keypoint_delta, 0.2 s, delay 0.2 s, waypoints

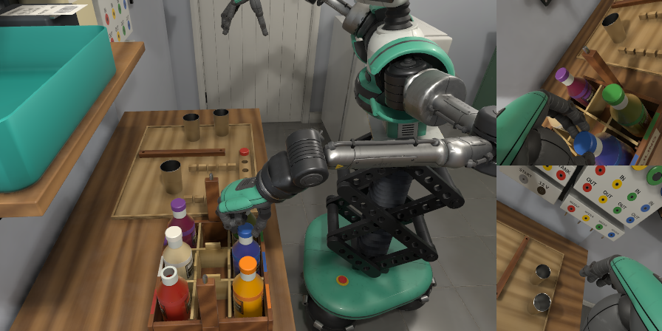R -10 270 1046, 0 100 0, -99 0 17, 96, tips 15 -12 123, 21 106 124, 4 106 125, -13 107 122, -28 104 102. L -7 467 454, 0 100 0, 90 0 -45, 24, tips 15 -27 124, 25 -66 125, 6 -66 126, -10 -42 56, -22 -42 51. Base. Camera 641, 0 58 81, 100 0 0

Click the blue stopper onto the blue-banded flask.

R500500500500501499500501499 L500500501514500491483500507t500510500i500491500m500491500r500501504l501501503 B500500500
